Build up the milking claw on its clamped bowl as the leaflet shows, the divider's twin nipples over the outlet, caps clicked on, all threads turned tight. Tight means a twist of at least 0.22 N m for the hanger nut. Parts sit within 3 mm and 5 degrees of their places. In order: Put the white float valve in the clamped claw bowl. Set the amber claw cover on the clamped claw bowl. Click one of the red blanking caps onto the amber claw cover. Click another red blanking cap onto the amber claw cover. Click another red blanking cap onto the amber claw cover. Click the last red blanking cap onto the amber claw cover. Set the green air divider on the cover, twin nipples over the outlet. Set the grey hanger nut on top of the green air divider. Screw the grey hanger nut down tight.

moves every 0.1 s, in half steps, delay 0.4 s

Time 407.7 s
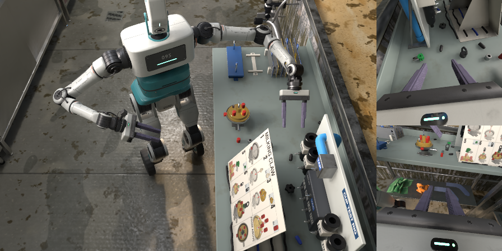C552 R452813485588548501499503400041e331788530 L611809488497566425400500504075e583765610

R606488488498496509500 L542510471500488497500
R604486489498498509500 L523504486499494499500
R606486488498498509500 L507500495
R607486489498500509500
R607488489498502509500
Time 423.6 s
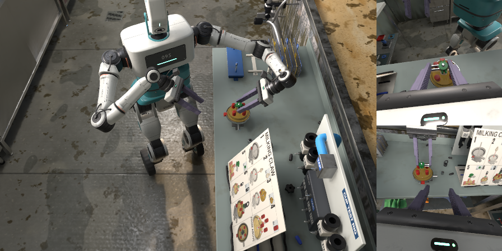C552 R501780501575564484479500402061e392773479 L544796513425566501502501600051e580769584

hold
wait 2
L514486499
L527472497500498500488
L536470490500490500500
L542478484501480499500
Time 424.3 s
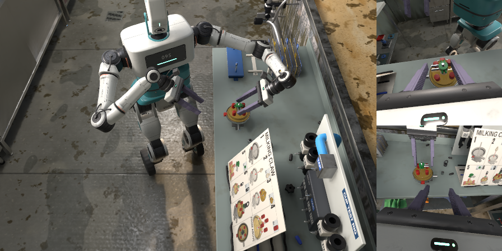C552 R500780501575564484479500402061e392773479 L544797513425566501502500600070e580769584

L537494477503472497500
L528508472503466497500
L524516471503464497500
L524520471501464496500
L523520469501464496500
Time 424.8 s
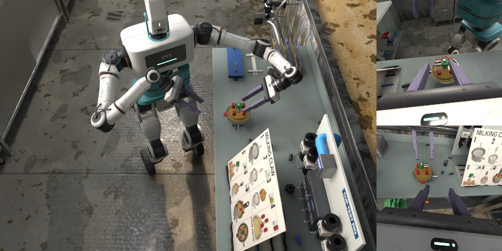C552 R500780501575564484479500402061e392773479 L552791511425566496495500600058e580766583

L523518469503464497500
L523518469501464499500e504496531
L523520472501464499500
L524520473503464497500
L524520471503462497500
